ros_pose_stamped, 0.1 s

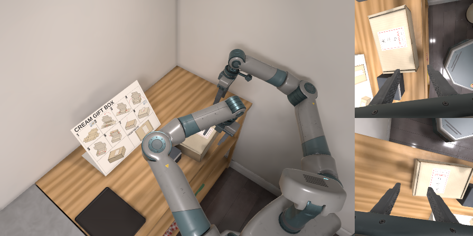R 686 -258 211, 8 15 -98, -41 91 11, 70. L 522 -90 195, 22 10 -97, -89 -39 -24, 70. Base. Camera 33 422 1182, 53 -34 -77, -54 -84 0
right_pose: {position: {x: 0.6865, y: -0.2583, z: 0.2109}, orientation: {x: -0.206, y: 0.975, z: 0.067, w: 0.057}}
right_gripper: {position: 0.0697}
left_pose: {position: {x: 0.5219, y: -0.0902, z: 0.1951}, orientation: {x: -0.832, y: 0.541, z: -0.066, w: 0.102}}
left_gripper: {position: 0.0695}
base: {forward: 0.0000, left: 0.0000, turn_left: 0.000}

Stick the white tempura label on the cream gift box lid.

finished: true
